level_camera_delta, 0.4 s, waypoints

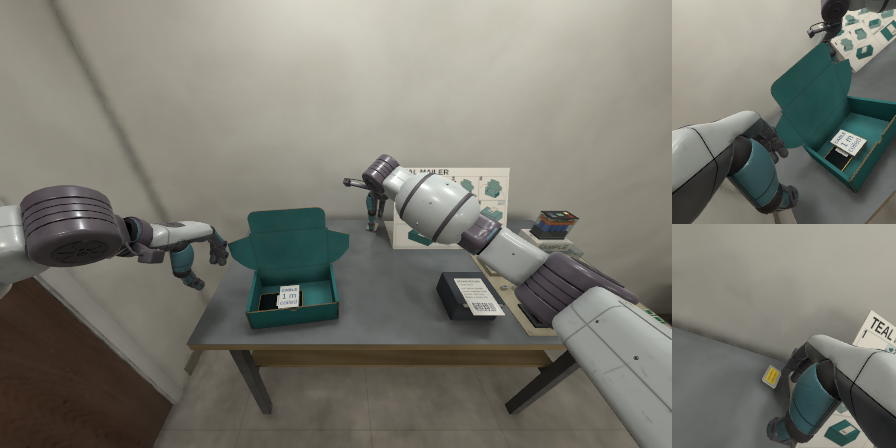R 143 458 703, 0 100 0, 32 0 95, 73, tips 21 11 153, 30 105 155, 6 105 155. L -296 382 368, 2 100 8, -22 8 -97, 50, tips 21 -23 153, 30 -93 155, 6 -93 155. Base. Head 0 34. Camera 558, 0 57 82, 100 0 0

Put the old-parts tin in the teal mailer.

R505514554502505499501t500500500i500500500m500500500 L500500500500500500499t500501500i500500500m500500500 B500500500 E499500
